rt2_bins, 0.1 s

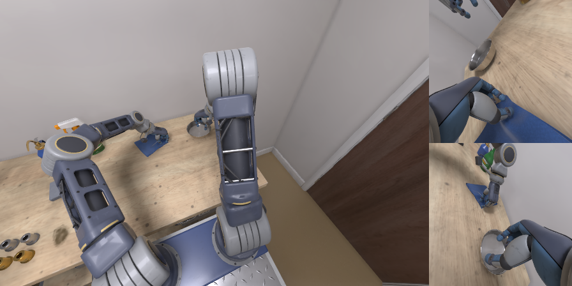R 699 -189 141, 0 0 -100, 80 60 0, 20, tips 12 16 105, 13 62 105, 5 37 63, -8 34 56. L 791 20 15, -1 6 -100, -13 99 6, 9, tips 12 -24 104, 13 -54 105, 5 -37 62, -8 -34 56. Camera 135 -30 681, 61 -25 -75, -38 -92 0

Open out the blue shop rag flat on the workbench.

0 128 128 128 128 128 128 191 128 128 128 128 128 128 128 128 128 128 128 128 128 129 128 128 128 128 188 128 130 128 129 126 128 128 128 128 128 128 128
